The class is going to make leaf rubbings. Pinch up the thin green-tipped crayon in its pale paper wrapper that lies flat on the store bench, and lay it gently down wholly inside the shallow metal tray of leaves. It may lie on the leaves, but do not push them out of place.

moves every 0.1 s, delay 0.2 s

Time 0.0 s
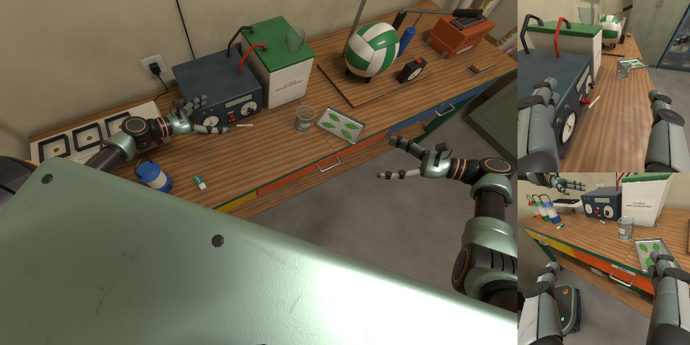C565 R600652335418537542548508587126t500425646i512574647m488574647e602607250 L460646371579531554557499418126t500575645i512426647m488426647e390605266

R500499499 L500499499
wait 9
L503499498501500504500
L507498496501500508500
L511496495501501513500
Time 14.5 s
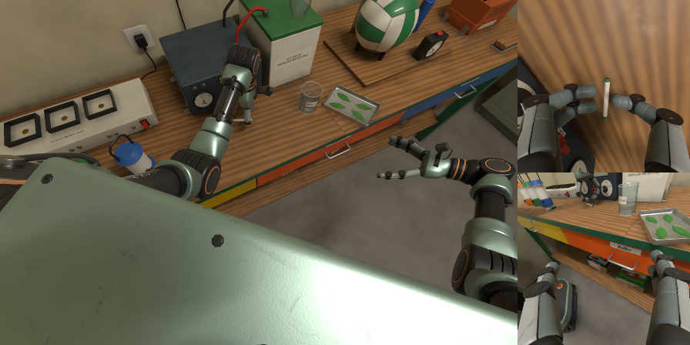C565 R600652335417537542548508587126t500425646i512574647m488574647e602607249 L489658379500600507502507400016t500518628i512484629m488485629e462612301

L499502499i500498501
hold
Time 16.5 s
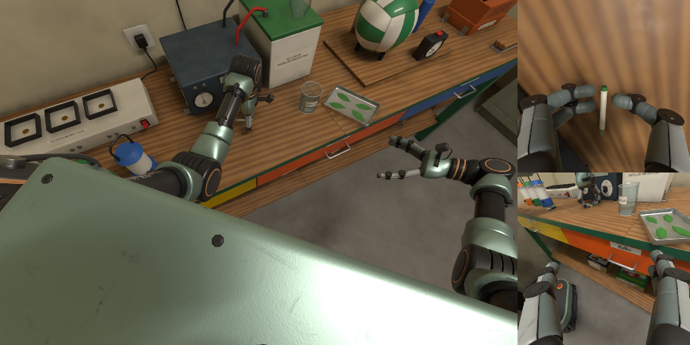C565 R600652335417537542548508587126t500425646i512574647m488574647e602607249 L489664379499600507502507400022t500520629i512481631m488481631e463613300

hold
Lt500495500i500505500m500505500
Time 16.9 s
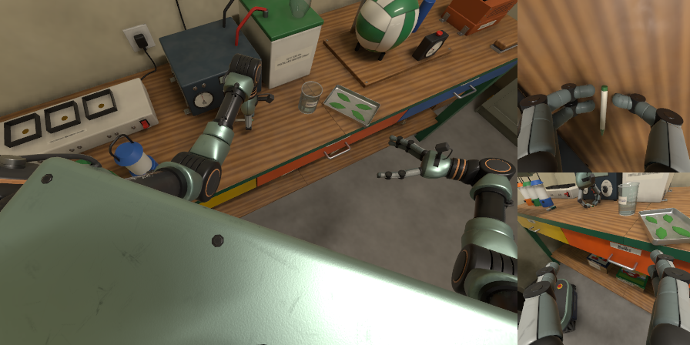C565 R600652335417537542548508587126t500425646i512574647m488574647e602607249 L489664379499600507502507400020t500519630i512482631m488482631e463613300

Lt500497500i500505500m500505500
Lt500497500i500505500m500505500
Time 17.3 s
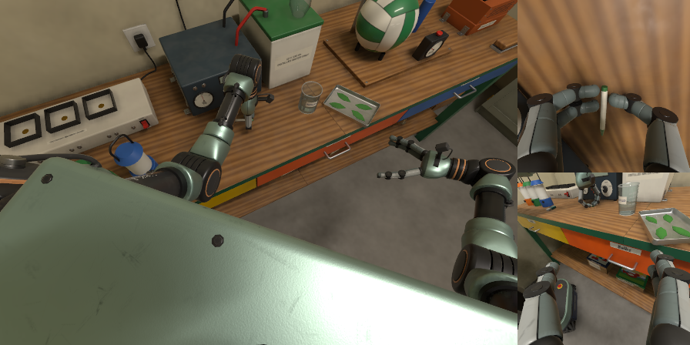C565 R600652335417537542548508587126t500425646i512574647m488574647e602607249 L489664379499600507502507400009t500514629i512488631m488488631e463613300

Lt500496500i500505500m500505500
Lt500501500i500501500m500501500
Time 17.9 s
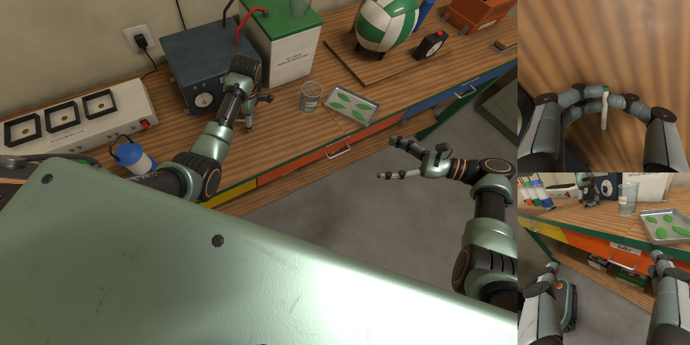C565 R600652335417537542548508587126t500425646i512574647m488574647e602607249 L489664379499600507502507400003t500512629i512492630m488492630e463613300

Li500502499
hold
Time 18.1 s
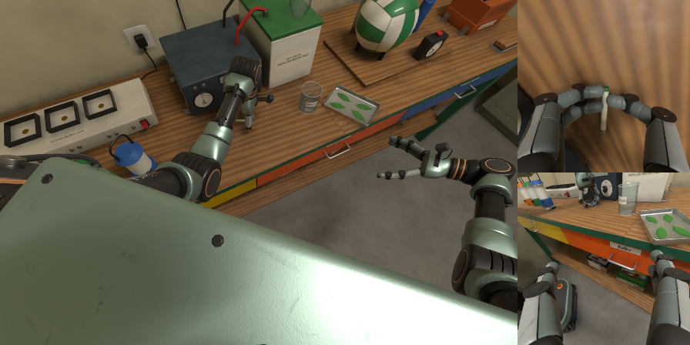C565 R600652335417537542548508587126t500425646i512574647m488574647e602607249 L489664379499600507502507400002t500512629i512492630m488492630e463613300

L499500500
hold
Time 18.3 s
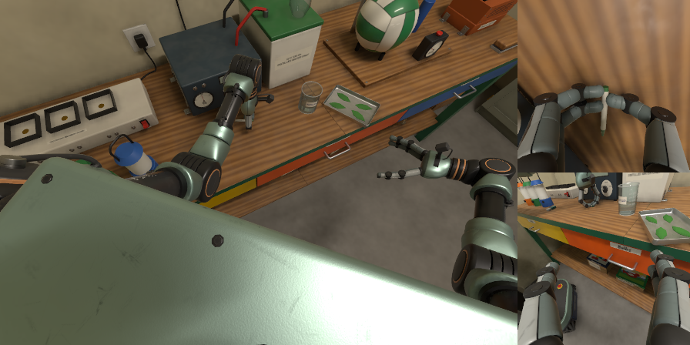C565 R600652335417537542548508587126t500425646i512574647m488574647e602607249 L489664379499600507502507400002t500512629i512492630m488492630e463613300

hold
L499501499
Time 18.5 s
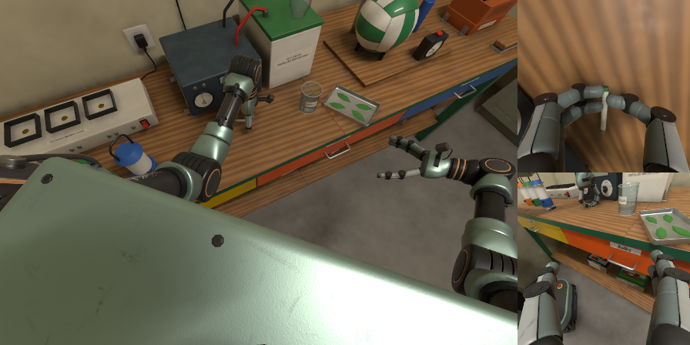C565 R600652335417537542548508587126t500425646i512574647m488574647e602607249 L489664379499600507502507400002t500512629i512492630m488492630e463613300

hold
hold
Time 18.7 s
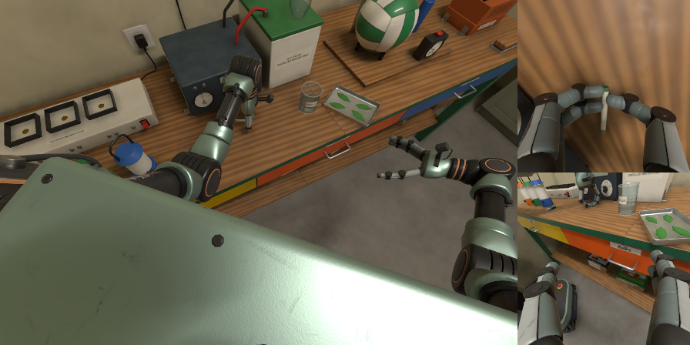C565 R600652335417537542548508587126t500425646i512574647m488574647e602607250 L489664379499600507502507400002t500512629i512492630m488492630e462613300

R496497501503498498500t500503500i500497500m500497500 L499498500
R493495503506497496500t500512500i500489500m500489500 L499494499
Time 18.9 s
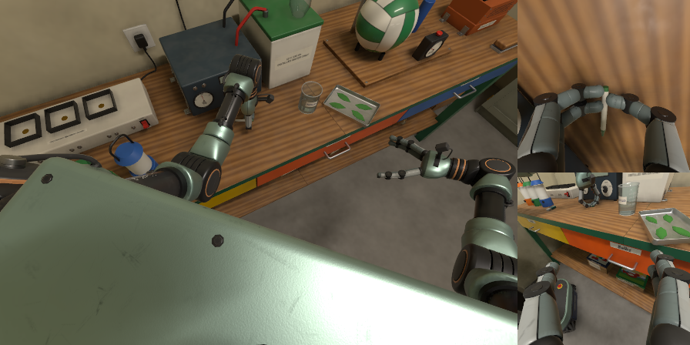C565 R600652335417537542548508587126t500425646i512574647m488574647e602607250 L489664379499600507502507400002t500512629i512492630m488492630e462613300

R488494505509494493500i500488500m500488500 L500491499
R485492506512492491500t500510499i500489499m500489499 L501489498500499499500
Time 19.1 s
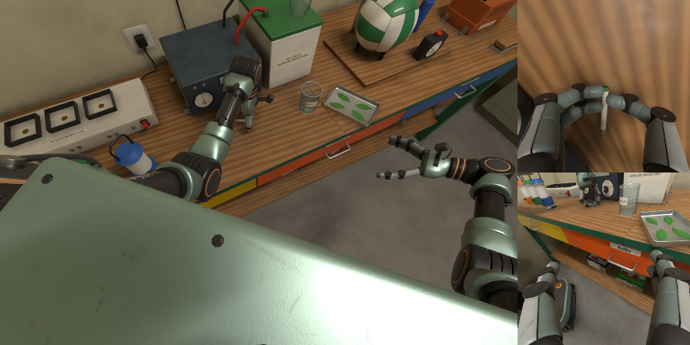C565 R598651336418538542546501589116t500433646i512566647m488566647e601607249 L489663379499600507502507400002t500512629i512492630m488492630e462613300

R482490507514491489500t500507499i500490499m500490499 L504487497500493497500
R480490509516490488500t500506500i500489500m500489500 L506484497501486495500
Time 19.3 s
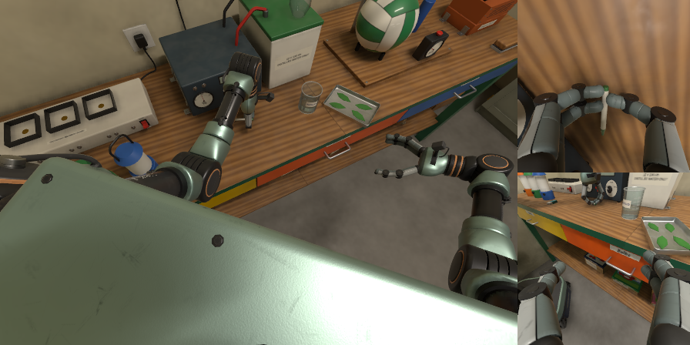C565 R596650337418539541541493591106t500437646i512561647m488561647e600608249 L489662378500600507502507400002t500512629i512492630m488492630e463613300

R477489511517489488500t500506500i500488500m500488500 L510483497500481494500
R477489512516489488500t500506500i500487500m500487500 L513484497499480493500
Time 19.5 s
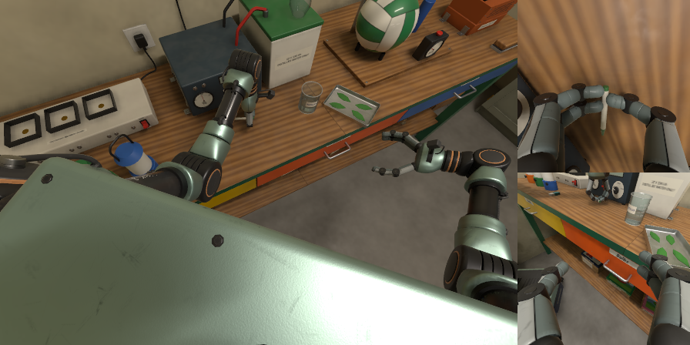C565 R592648339418542539534480592096t500442645i512554646m488554646e598610249 L491659378502600507511507401002t500512629i512492630m488492630e463613299

R476489512516488488500t500508500i500488500m500488500 L516485499499479492500
R476490512516488489500t500508500i500488500m500488500 L517487499499479492500
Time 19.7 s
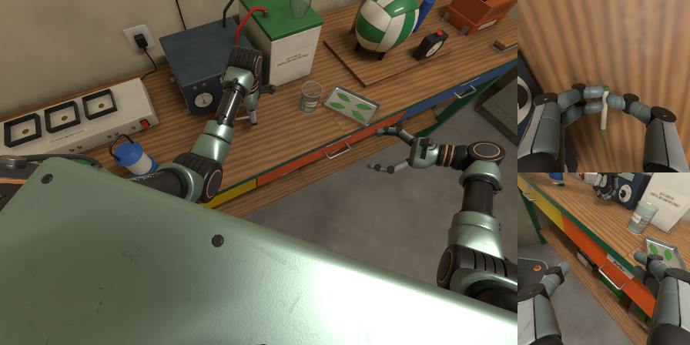C565 R587646341419544538524467591085t500445645i512547647m488547647e596611250 L494655378506600508526506404002t500512629i512492630m488492630e464613299

R474489513517488489500t500509500i500488500m500488500 L520488500498479492500
R474491512516488489500t500509500i500488500m500488500 L522490500498479492500
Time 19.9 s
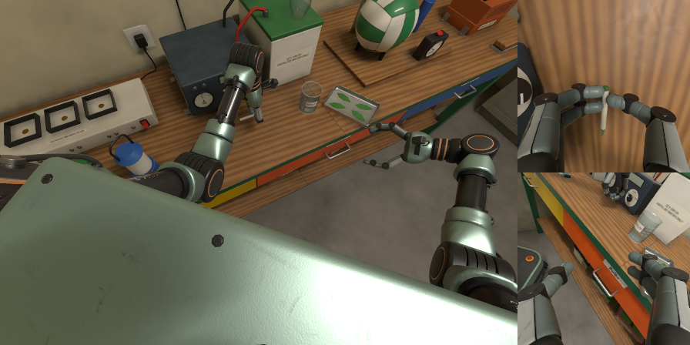C565 R583645344419546536513455588073t500450646i512540647m488540647e593611252 L497653378510599508541503409002t500512629i512492630m488492630e465612299

R474491513516487489500t500509500i500488500m500488500 L524491501498479492500
R474492513515487489500t500510500i500488500m500488500 L523492501497480492500
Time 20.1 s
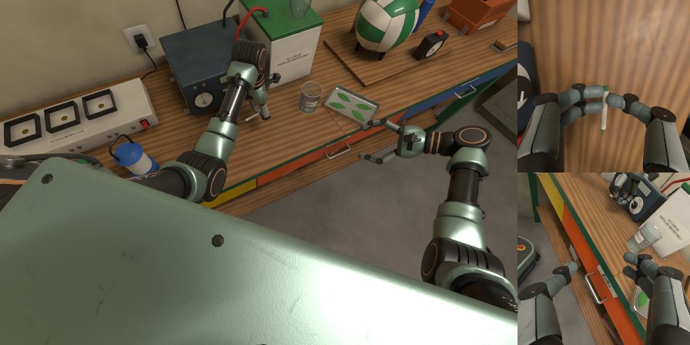C565 R576643347420549534499442581057t500457646i512531647m488531647e590612254 L503651378516598509557498418002t500512629i512492630m488492630e467612300

R472492513516487489500t500512500i500494500m500494500 L525493502497480492500
R472493513516487490500t500512500i500495500m500495500 L525494502496480492500t500496498i500503499m500503499
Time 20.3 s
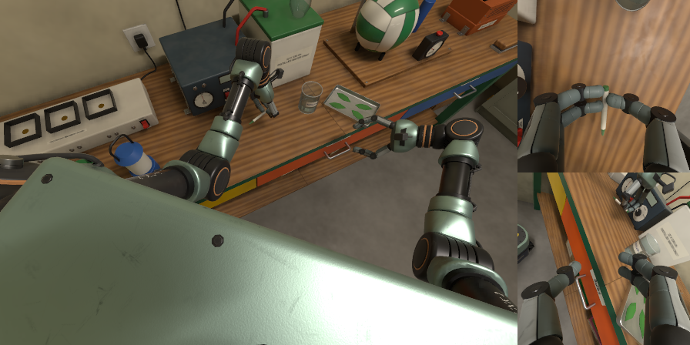C565 R572642349420551533490435576047t500461646i512525647m488525647e586612257 L507649378519598509565495425002t500512629i512492630m488492630e469611300

R471493514516486490500t500512500i500496500m500496500 L525495502496479492500
R471495514515486490500t500506500i500499500m500499500 L524496502496479492500
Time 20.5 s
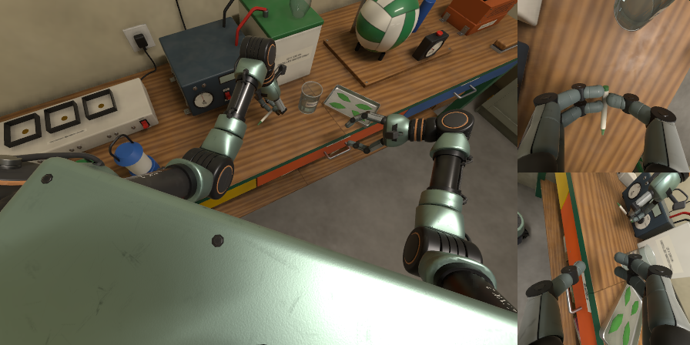C565 R566640352421553531478428566037t500469646i512522647m488522647e582612260 L513648379523597509575489435002t500512629i512492630m488492630e471609301

R469496514516486490500t500508498i500492498m500492498 L524498503495479491500
R470497514515486491500t500503500i500499500m500499500 L522498503495481492500
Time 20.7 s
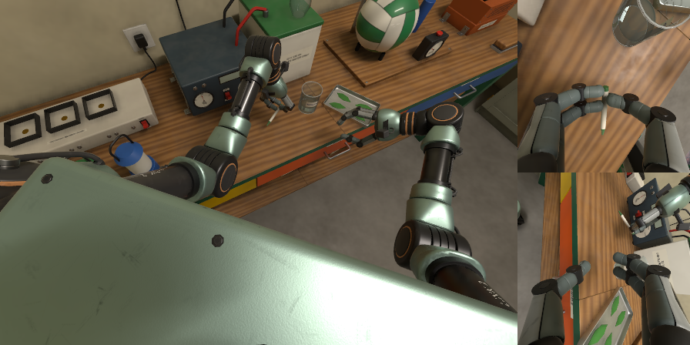C565 R561640355422555529467424555029t500475646i512520647m488520647e578612263 L518648380526596510583483447002t500512629i512492630m488492630e473608301

R469498514515486491500t500506498i500496499m500496499 L519499503495483493500
R469500514515485491500t500515495i500489497m500489497 L515500502495485494500
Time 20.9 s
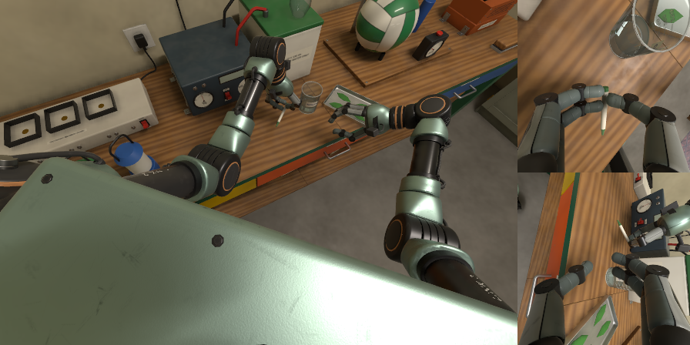C565 R555639358423557528457421543022t500478645i512517646m488517646e574611266 L523648381531595511588476460002t500512629i512492630m488492630e474607302

R469502514516485491500t500501500i500499500m500499500 L510500502496488495500
R470503514515485491500t500497502i500505501m500505501 L507500501498492496500
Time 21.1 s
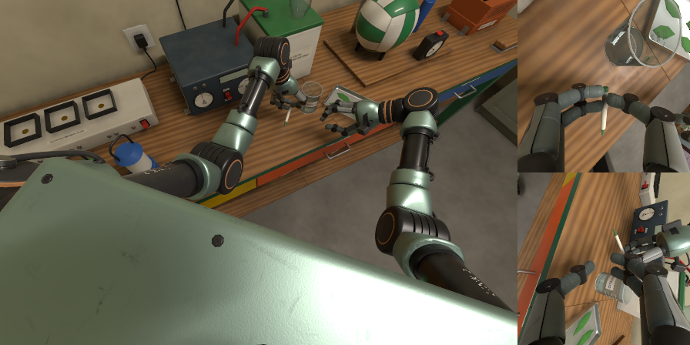C565 R548639361423559526448420529015t500483643i512514645m488514645e570609270 L526648381533594511591471471002t500512629i512492630m488492630e475606303

R473503512513487492500 L504500500499495497500
R476503509511489493500 L502500499499497498500
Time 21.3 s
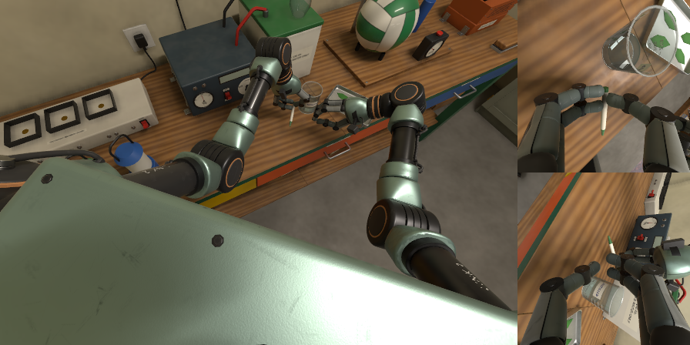C565 R542640364424561524441421514015t500483644i512514645m488514645e566607273 L528648382535593511592468477002t500512629i512492630m488492630e476606303

R483502506508492495500
R489501503505495497500 L500499499500499500500
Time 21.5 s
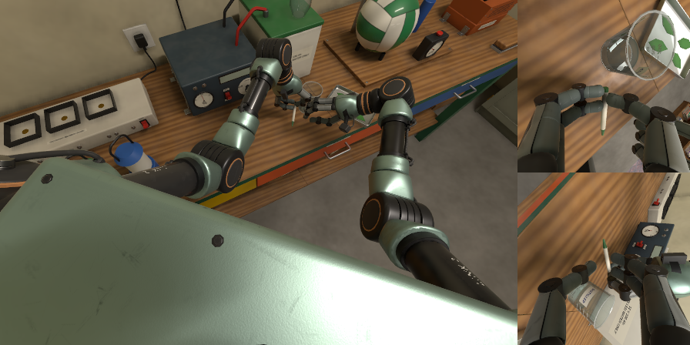C565 R537641366425562523436423503021t500480645i512519646m488519646e562606275 L529648382537592511592466480002t500512629i512492630m488492630e476606303

R495500501
hold
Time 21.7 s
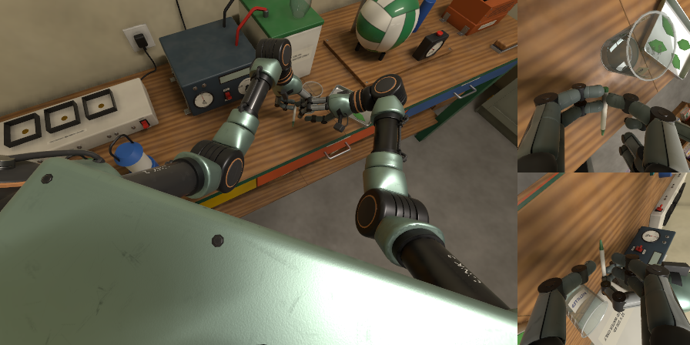C565 R535642367426563522435424497022t500480645i512519646m488519646e561605276 L529648382537592511592466481002t500512629i512492630m488492630e476606303

R500499499500500500500
hold
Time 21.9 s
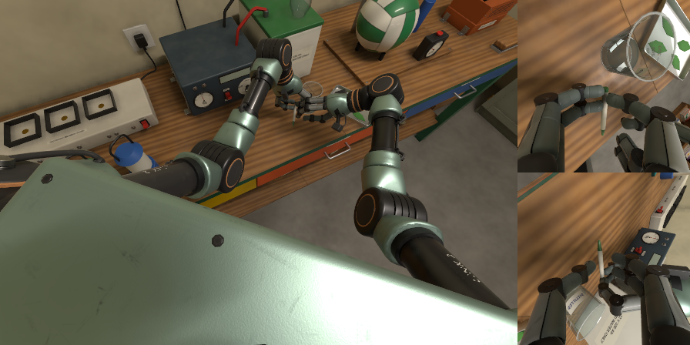C565 R534642367426563522434425496022t500480645i512519646m488519646e561605276 L529648382536592512592466481002t500512629i512492630m488492630e476606303

hold
R497503501501500500500
R494508502501499500500
R491511503501499500500
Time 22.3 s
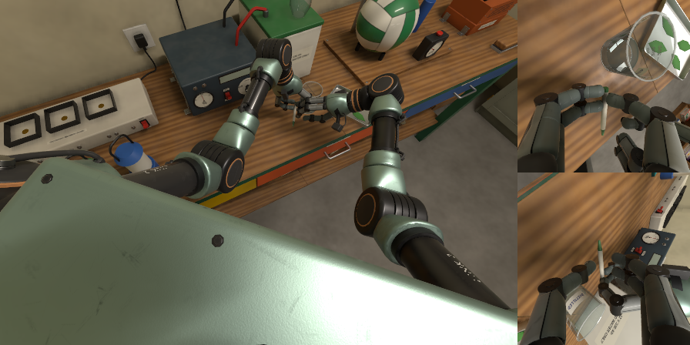C565 R534642367426563522434425496022t500480645i512519646m488519646e561605276 L529648382536592511592466481002t500512629i512492630m488492630e476606303

R489511503
R490509502
